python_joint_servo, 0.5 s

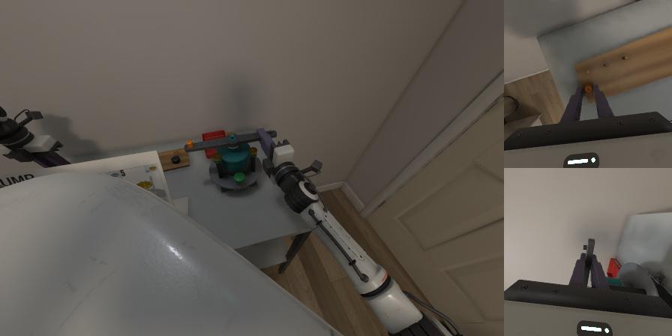R joints 40 -4 -67 78 -23 -16 147, 529 284 1021, 58 81 0, 0 0 -100, 13. L joints 108 114 -109 48 89 -78 -24, 77 826 890, 7 6 -100, 66 -75 0, 28. Torso joints 398. Base. Head 35 48. Camera 135 45 1366, 55 38 -74, 57 -82 0
right.servo_j([0.705, -0.078, -1.171, 1.367, -0.398, -0.272, 2.569])
right.gripper.move(0.013)
left.servo_j([1.877, 1.984, -1.902, 0.832, 1.552, -1.368, -0.420])
left.gripper.move(0.028)
torso.move(0.398)
base.move(0.000, 0.000, 0.000)
head.move(0.610, 0.838)

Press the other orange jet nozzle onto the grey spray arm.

right.servo_j([0.704, -0.078, -1.170, 1.368, -0.398, -0.272, 2.570])
right.gripper.move(0.000)
left.servo_j([1.934, 1.978, -2.007, 0.808, 1.578, -1.316, -0.429])
head.move(0.609, 0.837)
